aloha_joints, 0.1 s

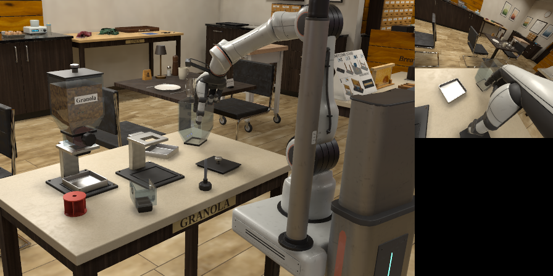R joints -3 -3 117 -31 32 42, 634 25 1040, 13 16 -98, 89 -45 4, 84, tips 21 -5 177, 21 138 178, 9 62 105, -14 57 94, -30 55 85. Torso joints 473. Camera -812 937 1506, 79 -53 -31, -55 -84 3
[-0.059, -0.045, 2.040, -0.536, 0.564, 0.739, 0.62, 0.021, -0.005, 0.177, 0.021, 0.138, 0.178, 0.009, 0.062, 0.105, -0.014, 0.057, 0.094, -0.030, 0.055, 0.085, 0.473]

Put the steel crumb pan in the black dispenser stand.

[-0.116, 0.053, 2.037, -0.784, 0.505, 1.194, 0.62, 0.021, -0.006, 0.177, 0.021, 0.138, 0.178, 0.009, 0.062, 0.106, -0.014, 0.058, 0.094, -0.029, 0.055, 0.085, 0.473]
